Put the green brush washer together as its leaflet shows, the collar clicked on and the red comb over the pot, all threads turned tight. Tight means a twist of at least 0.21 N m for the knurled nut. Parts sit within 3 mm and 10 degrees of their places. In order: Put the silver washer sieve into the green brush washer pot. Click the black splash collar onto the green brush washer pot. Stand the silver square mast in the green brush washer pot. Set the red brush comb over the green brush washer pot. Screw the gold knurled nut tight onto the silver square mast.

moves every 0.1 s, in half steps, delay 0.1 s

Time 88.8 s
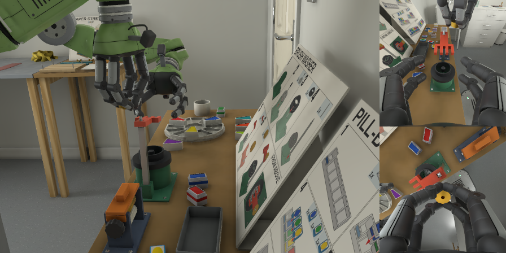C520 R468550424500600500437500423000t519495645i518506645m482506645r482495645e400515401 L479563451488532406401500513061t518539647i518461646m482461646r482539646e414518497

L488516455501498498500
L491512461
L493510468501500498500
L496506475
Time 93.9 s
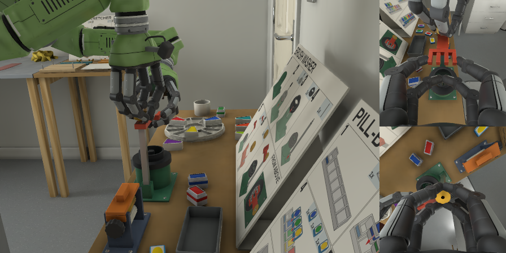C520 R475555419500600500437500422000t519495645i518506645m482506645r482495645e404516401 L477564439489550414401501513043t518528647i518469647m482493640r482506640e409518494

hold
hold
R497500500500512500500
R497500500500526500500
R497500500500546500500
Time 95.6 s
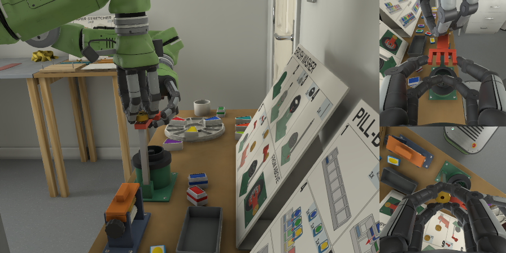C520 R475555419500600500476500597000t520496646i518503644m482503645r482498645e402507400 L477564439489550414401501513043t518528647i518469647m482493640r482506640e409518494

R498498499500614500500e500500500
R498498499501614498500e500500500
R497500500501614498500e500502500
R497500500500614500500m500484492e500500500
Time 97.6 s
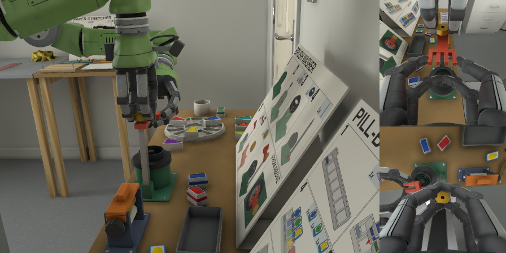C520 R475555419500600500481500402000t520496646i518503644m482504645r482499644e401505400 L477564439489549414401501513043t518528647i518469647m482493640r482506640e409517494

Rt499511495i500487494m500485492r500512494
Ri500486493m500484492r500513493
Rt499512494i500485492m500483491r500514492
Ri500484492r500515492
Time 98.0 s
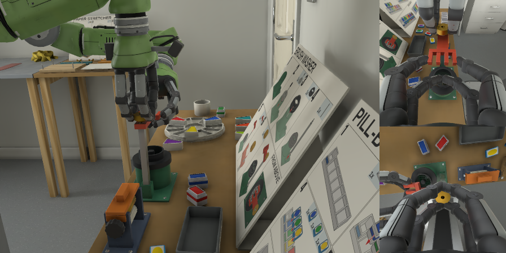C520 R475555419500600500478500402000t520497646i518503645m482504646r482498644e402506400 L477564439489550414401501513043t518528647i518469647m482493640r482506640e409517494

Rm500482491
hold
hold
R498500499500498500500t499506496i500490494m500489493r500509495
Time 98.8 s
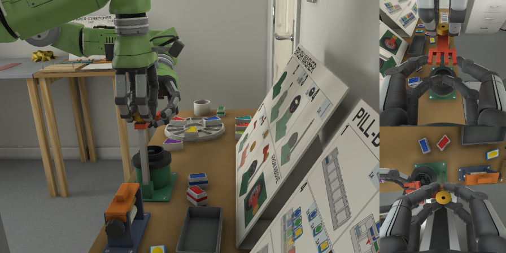C520 R475555419500600500485500401023t519479646i518518646m482518646r482482646e402506400 L477564439489550414401501513043t518528647i518469647m482493640r482506640e409517494

R498498499500460500500t499494500i500510500m500509500r500491500
R498498499500434500500t499499500i500502500m500502500r500498500
R497498500500406500500
R497498500500392500500
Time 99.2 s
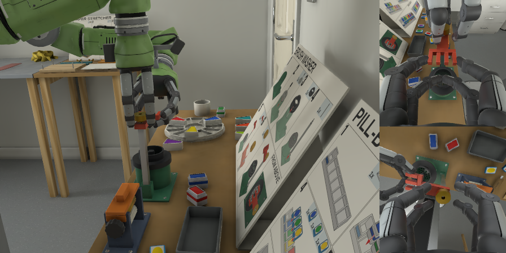C520 R475555419500600499531499405037t518473647i518527647m482527646r482473646e402508400 L477564439489550414401501513043t518528647i518469647m482493640r482506640e409517494

R498500499500388500500i500499500m500499500
R498500499500386500500
R498498499500386500500
R498498499500386500500
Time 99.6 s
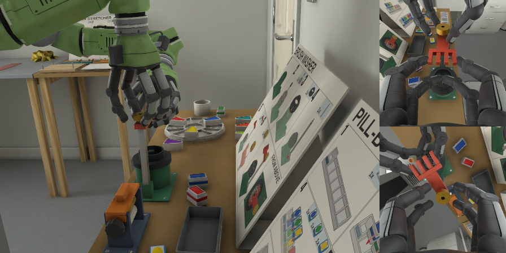C520 R475555419500600500591499457037t518474647i518526647m482526646r482474647e402512401 L477564439489550414401501513043t518528647i518469647m482493640r482506640e409517494

R498498499500388500500
R498498499499388502500e503502500
R498498499499388502500
R501498498500386500500e506500502
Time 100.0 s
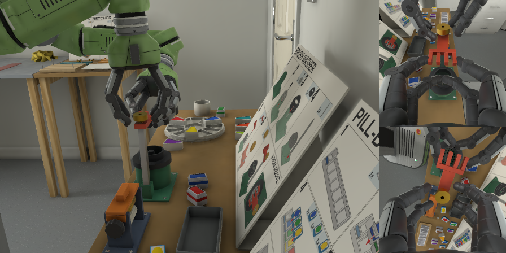C520 R475554419500600500593500537037t518474647i518526647m482526646r482474647e403513401 L477563439489550414401501513043t518528647i518469647m482493640r482506640e409516494

R501500498500386500500e504500501
R501498498500388500500e506496502
R503498500500388500500e508498503
R504498501500386500500
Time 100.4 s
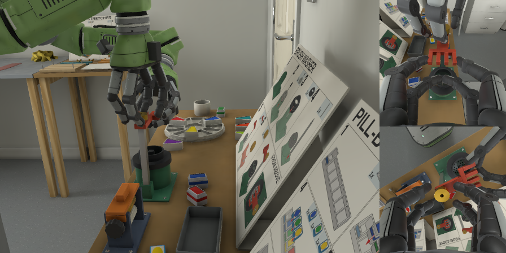C520 R476554419500600500537500593037t518474647i518526647m482526646r482474647e404513401 L477564439489550414401501513043t518528647i518469647m482493640r482506640e409516494

R506500505500386500500e509500504
R504500508500386500500e508496503 Le498506499
R502498511500388500500e505496504
R498498513498386499500e502500504
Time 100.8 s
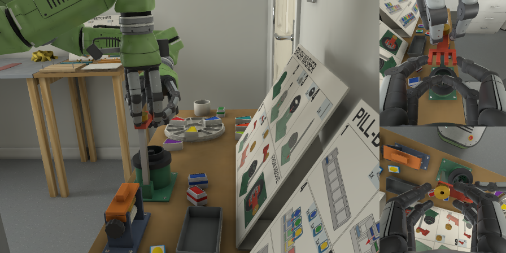C520 R477555420500600500457500590037t518474647i518526647m482526646r482474647e406513401 L477564439489550414401501513043t518528647i518469647m482493640r482506640e409517494

R495498514498386499500e500500503
R490500510500386500500e496504502
R489498509500388500500e494502501
R485498507500388500500e490500500
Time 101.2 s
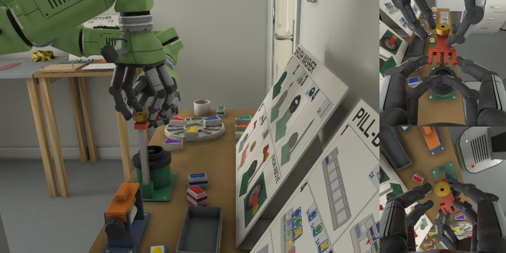C520 R476554423500600500405500530037t518474647i518526647m482526646r482474647e405513402 L477564439489550414401501513043t518528647i518469647m482493640r482506640e409517494

R482500504500386500500e488498499
R481500499500386500500e485500497
R482498494500388500500e488504496 Li499530490
R484500491500396500500e489508495
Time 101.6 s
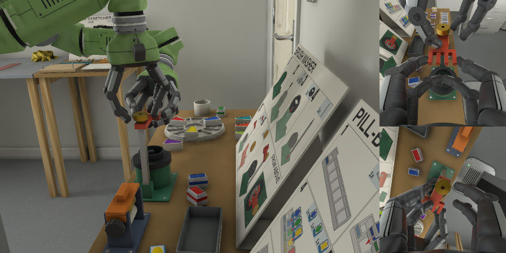C520 R473554423500600500413500451037t518474647i518526647m482526646r482474647e402513401 L477564439489550414401501513043t518528647i518469647m482493640r482506640e409517494

R487500491500406500500
R491498491500428500500
R493498493500448500500
R496500495500468500500
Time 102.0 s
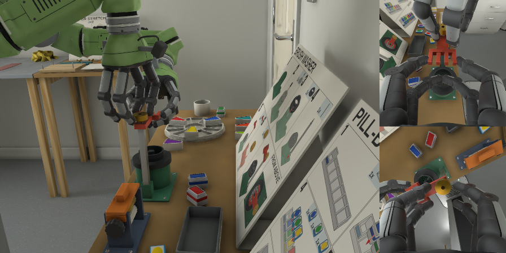C520 R471554421501600500452500412037t518474647i518526647m482526646r482474647e400516401 L477564439489550414401501513043t518528647i518469647m482493640r482506640e409517494

R497500498500484500500
R497498500500494500500
R497498500
hold
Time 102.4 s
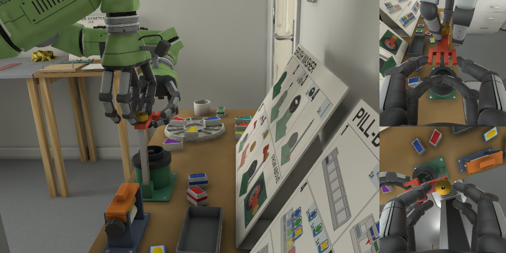C520 R471554421500600500459500409037t518474647i518526647m482526646r482474647e400516400 L477564439489550414401501513043t518528647i518469647m482493640r482506640e409517494

hold
R498500499500502500500t500502500i500498500m500499500r500502500
R498500499500504500500t500507500i500493500m500493500r500507500
R498498499500506500500t500509500i500492500m500492500r500508500
R499498502500510500500t500504499i500494499m500494499r500506499
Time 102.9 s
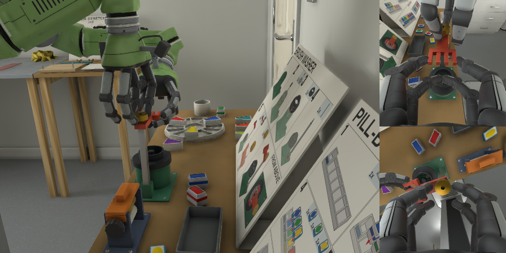C520 R471554421500600500456500410025t518480647i518521647m482521646r482479647e400516400 L477564439489550414401501513043t518528647i518469647m482493640r482506640e409517494

R499500502500518500500t500501500i500498500m500499500r500501500
R499500504500528500500i500499500m500496500r500504500
R503498507500546500500t500500501
R504498508500568500500m500499500r500501500
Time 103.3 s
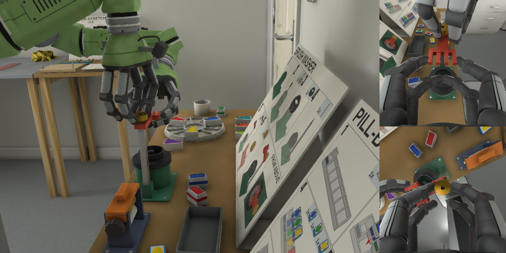C520 R471554422500600500438500421024t518480647i518521647m482517646r482483646e401515401 L477564439489550414401501513043t518528647i518469647m482493640r482506640e409517494

R509498509500592500500t500505498i500492497m500496498r500505498
R511500508501608498500t500510496i500485495m500490496r500510496
R515498506501616498500t500513495i500481493m500486494r500514494
R516498502500618500500i500483494m500490496
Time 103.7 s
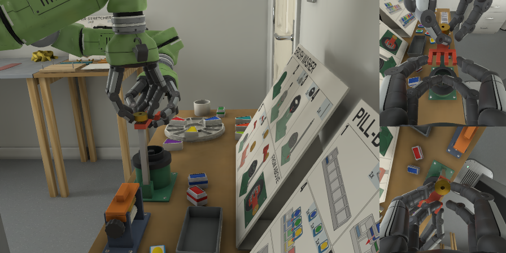C520 R474555424500600500401500483021t518481646i518519646m482508643r482493643e402510401 L477564439489550414401501513043t518528647i518469647m482493640r482506640e409517494

R517498497500618500500t501512496i500483494m500494498
R516498495498616499500e512486501
R514498491500616497500e510492500
R511498488501618498500e508496499
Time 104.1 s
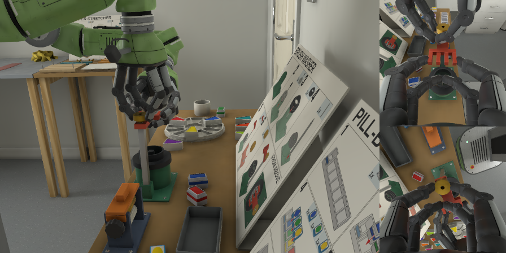C520 R478555423500600500422500563021t519482646i518519646m482506642r482494642e405506402 L477564439489550414401501513043t518528647i518469647m482493640r482506640e409517494

R506498485501618498500e507498497
R505498484500618500500e504500498
R503498482500618500500e502500497
R499498482500618500500e498502496
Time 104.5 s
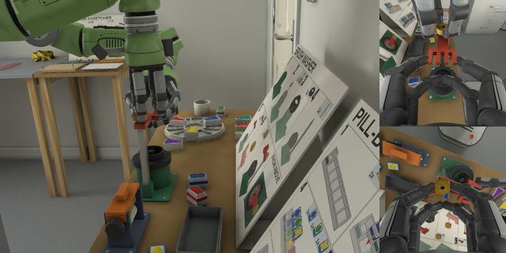C520 R479555419500600500496500600021t519482647i518518646m482506642r482494642e406506401 L477564439489550414401501514043t518528647i518469647m482493640r482506640e409517494

R493498483500618500500e494502495
R489498485500618500500e492502494
R488500486500618500500e489502495
R485500489500618500500e488504496
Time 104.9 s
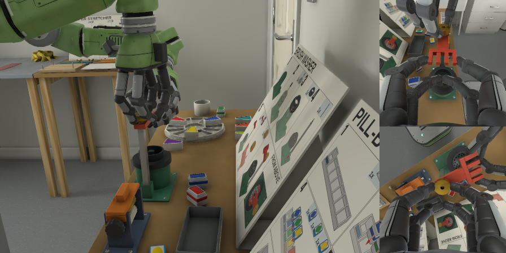C520 R478555416500600500573500569021t519481647i518518646m482506642r482494642e404507400 L477564439489549414401501514043t518528647i518469647m482493640r482506640e409517494

R483498493500618500500e486504495
R481498496500618500500e485504497
R481500499500618500500e485504497
R480500503501618498500e485506497
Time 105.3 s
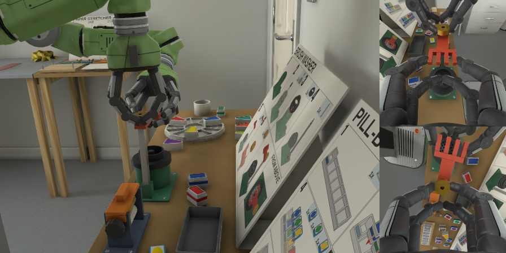C520 R475555415500600500600500491021t519481647i518518646m482506642r482494642e401508399 L477564439489549414401501513043t518528647i518469647m482493640r482506640e409517494

R481498506501618498500e487504498
R483498510500618500500e490502500
R486500512500618500500e494500501
R489500515500616500500e496502502 Li499530490
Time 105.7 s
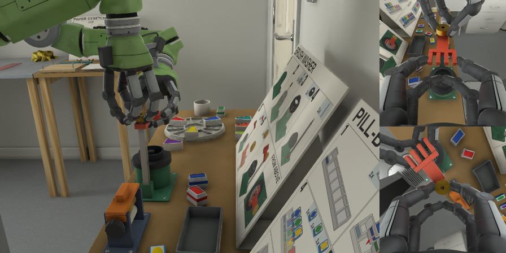C520 R471555417500600500558499419021t519482647i518519646m482506642r482494642e398508399 L477564439489549414401501513043t518528647i518469647m482493640r482506640e409517494

R492498514500606500500e499496502 Li499530490
R495500514500592500500e499494502 Li499530490
R496500512501570498500e499496502 Li499530490
R497500508501552498500i501482493e502502501 Li499530490
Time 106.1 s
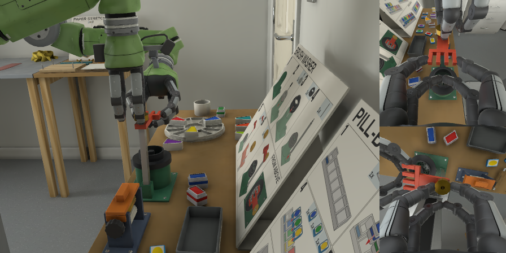C520 R471555419500600500496500400021t519482646i518519647m482506642r482494642e398507399 L477564439489549414401501513043t518528647i518469647m482493640r482506640e409517494

R498498503500534500500i501482493e502502501 Li499530490
R499498502500520500500t500510496i501485494m500498499r500502499 Li499530490
Rt500507498i501490497m500503502r500498502 Li499530490
R499500502500502500500t500505498i502492498m500504502r500496502 Li499530490
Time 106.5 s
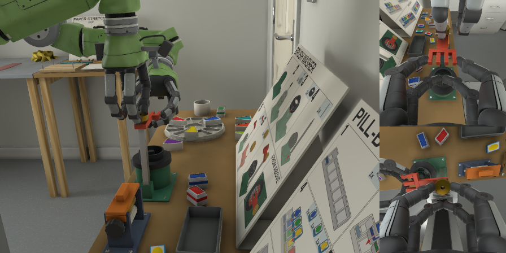C520 R471555420500600500479500402021t518482647i518519647m482507643r482493643e398508400 L477564439489550414401501513043t518528647i518469647m482493640r482506640e409517494

Ri502492497 Li499530490
Ri502491497 Li499530490
Rt500504499i501493498 Li499530490
R498498499500498500500t500501500i500498500m500499500r500501500 Li499530490
R497498498500494500500t500499500i500501500m500499500r500501500 Li499530490
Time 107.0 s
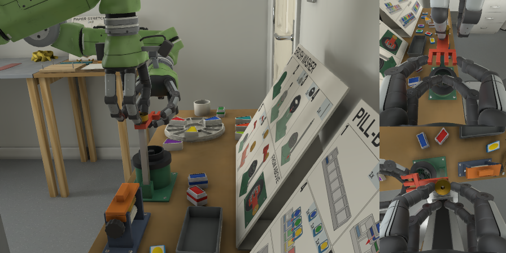C520 R471555420500600500479500402022t518481647i518519647m482510644r482490644e398507400 L477564439489550414401501513043t518528647i518469647m482493640r482506640e409517494

R497500498500490500500t500499500i500501500m500501500r500499500 Li499530490
R497500498500484500500t500498500i500502500m500503500r500498500 Li499530490
R498500496500472500500t500498500i500502500m500504500r500497500 Li499530490
R499498492500456500500t500495500i500505500m500508501r500492501 Li499530490
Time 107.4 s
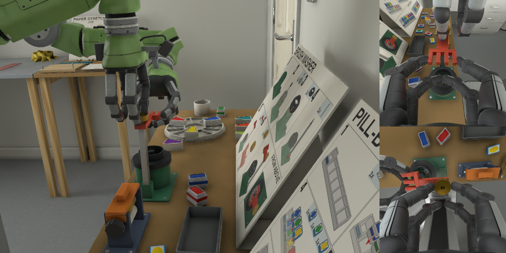C520 R470555420500600500488500401027t518479647i518522647m482511644r482489644e398508400 L477564439489550414401501513043t518528647i518469647m482493640r482506640e409517494

R501498488500428500500t500495500i500505500m500512502r500488502 Li499530490
R503498485500402500500i500503500m500511502r500489502e506524499 Li499530490e500498500
R505500484500390500500r500492501 Li499530490
R506500485500386500500m500504501r500495501 Li499530490
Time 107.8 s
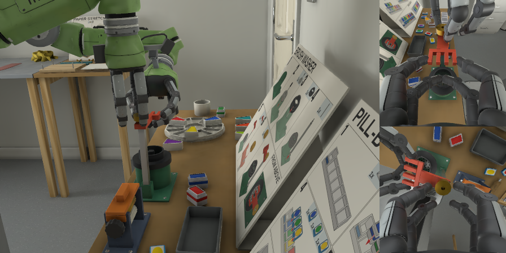C520 R471555417500600500544500410036t518474647i518526647m482523646r482478646e399512399 L477564439489550414401501513043t518528647i518469647m482493640r482506640e409517494

R511498488500386500500 Li499530490
R511498491500386500500e514500501 Li498530490
R514498495500388500500m500501500e514492501 Li498530490
R514500498500388500500e516496502 Li498530490
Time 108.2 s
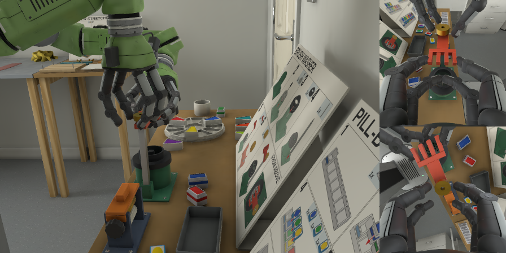C520 R474555415500600500596500471036t518474647i518526647m482525647r482475647e401513399 L477564439489550414401501513043t518528647i518469647m482493640r482506640e409516494

R514500501500386500500e518502503 Li498530490
R515498503498386499500e518498503 Li498530490
R514498508498388499500 Li498530490
R512498511500386500500 Li498530490
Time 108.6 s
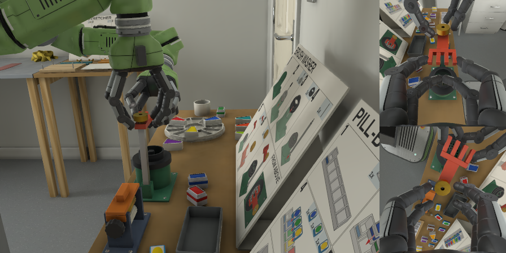C520 R477555415500600500587500550036t518474647i518526647m482526647r482474647e405513400 L477564439489550414401501513043t518528647i518469647m482493640r482506640e409517494

R509498514500386500500e514502505 Li498530490
R507500515500386500500e509496504 Li498530490
R501500516500388500500e506498505 Li498530490
R498500516500388500500e504502505 Li498530490
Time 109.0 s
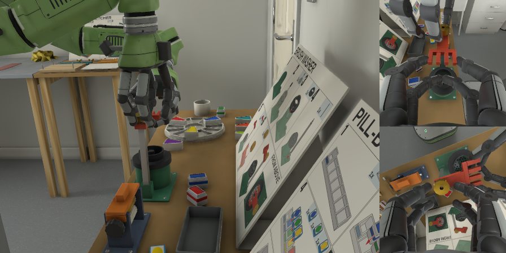C520 R479555418500600500522500597036t518474647i518526647m482526647r482474647e407513401 L477564439489550414401501513043t518528647i518469647m482493640r482506640e409516494

R495498516500386500500e502502504 Li498530490
R493498517500386500500e499500504 Li498530490
R489498515500388500500e493500503 Li498530490
R486498512500388500500e492500501 Li498530490
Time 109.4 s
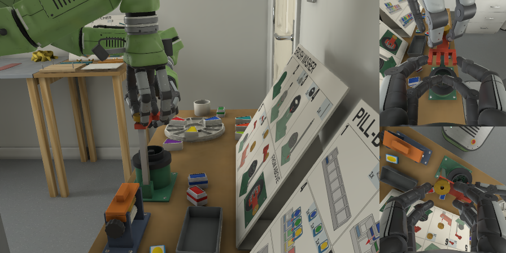C520 R479555422500600500444500583036t518474647i518526647m482526647r482474647e407513402 L477564439489550414401501513043t518528647i518469647m482493640r482506640e409516494

R483500510500386500500e490502500 Li498530490
R481500506500386500500e488502499 Li498530490
R482500501500386500500e487502498 Li498530490
R481498499500388500500e485500497 Li498530490
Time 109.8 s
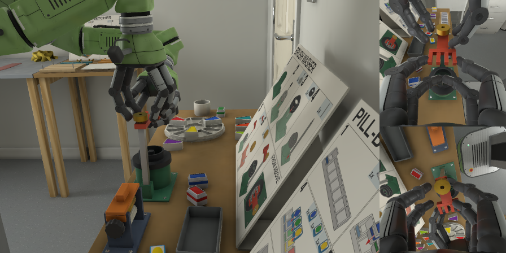C520 R476555424500600500401500516036t518474647i518526647m482526647r482474647e404514402 L477564439489550414401501513043t518528647i518469647m482493640r482506640e409516494

R481498496500388500500e484500495 Li498530490e498508499
R482498494500388500500e485500494 Li498530490
R484500491500396500500 Li498530490
R488498489500410500500 Li498530490
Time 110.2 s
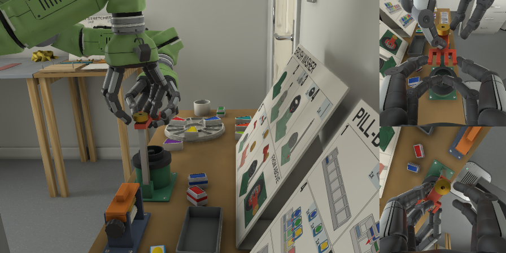C520 R472555423500600500420500439036t518474647i518526647m482526647r482474647e401514401 L477564439489550414401501513043t518528647i518469647m482493640r482506640e409517494

R491500491500432500500 Li498530490
R495500494500452500500 Li498530490
R496500495500472500500 Li498530490
R497498498500486500500 Li498530490
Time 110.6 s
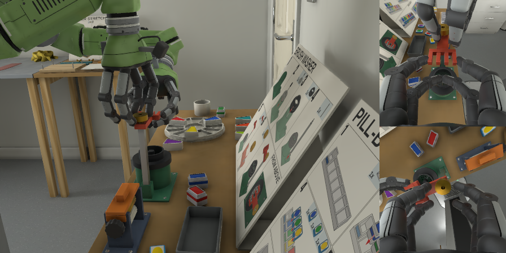C520 R471555421500600500455500411036t518474647i518526647m482526647r482474647e400516400 L477564439489550414401501513043t518528647i518469647m482493640r482506640e409517494

Li498530490
R497500500500498500500 Li498530490
Li498530490
Li498530490
